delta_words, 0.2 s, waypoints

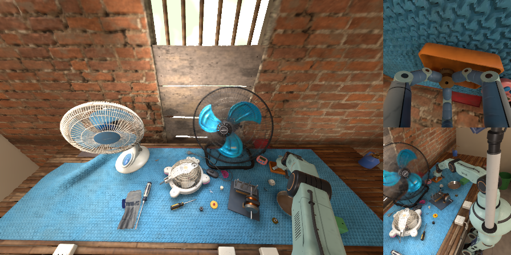R 674 822 603, 31 84 44, -77 -5 64, 22, tips 0 -19 131, 16 9 132, -16 9 132. Base. Camera 1569, 0 60 80, 100 0 0

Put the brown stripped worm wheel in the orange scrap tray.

R down 2 close 15t500506497i491494494m509495494
